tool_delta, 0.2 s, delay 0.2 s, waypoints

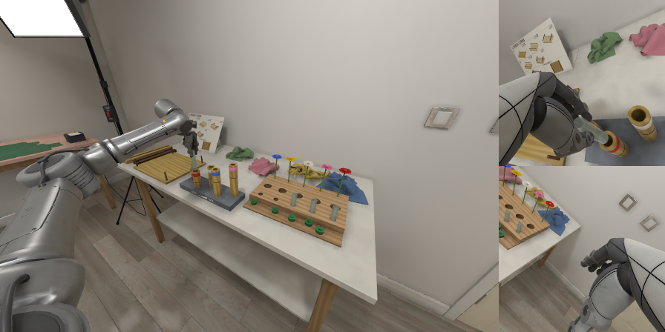R 484 147 108, 0 100 0, 36 0 93, 104, tips 9 -10 133, 25 112 135, 7 113 135, -11 113 131. L -270 303 735, 0 100 0, -5 0 -100, 13, tips 16 -34 134, 26 -63 135, 7 -64 135, -11 -47 60. Base. Head 21 27. Camera 518, 0 45 89, 100 0 0

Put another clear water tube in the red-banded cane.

R500500500 L500500501500500500488t497482494i498509497m500509496r500500500 B500499500
